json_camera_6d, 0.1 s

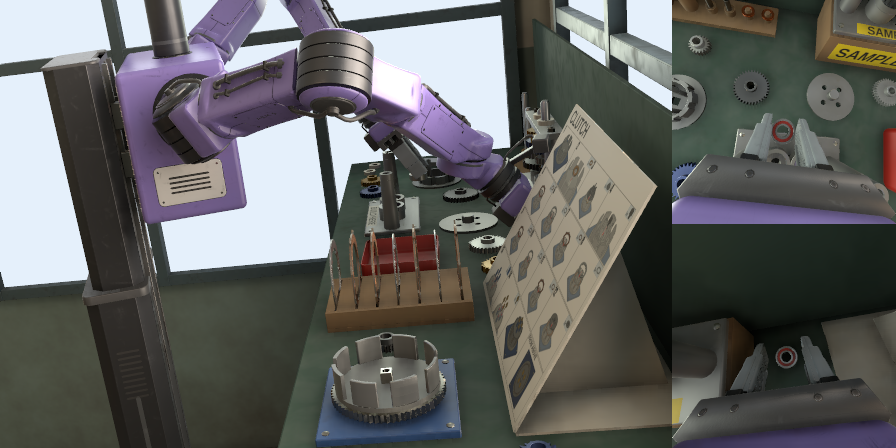R 361 16 1358, 79 60 13, -8 31 -95, 48. L 161 -110 1689, 63 76 17, -14 32 -94, 34. Base. Camera 1341, -13 -94 -30
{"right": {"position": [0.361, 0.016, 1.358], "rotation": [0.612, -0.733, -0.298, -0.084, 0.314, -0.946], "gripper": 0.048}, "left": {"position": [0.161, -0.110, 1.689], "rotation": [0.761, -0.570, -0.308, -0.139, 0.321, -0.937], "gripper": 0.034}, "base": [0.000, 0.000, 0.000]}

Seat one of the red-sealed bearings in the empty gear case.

{"right": {"position": [0.361, 0.016, 1.358], "rotation": [0.612, -0.733, -0.298, -0.084, 0.314, -0.946], "gripper": 0.048}, "left": {"position": [0.112, -0.096, 1.701], "rotation": [0.766, -0.583, -0.271, -0.092, 0.318, -0.944], "gripper": 0.000}, "base": [0.000, 0.000, 0.000]}
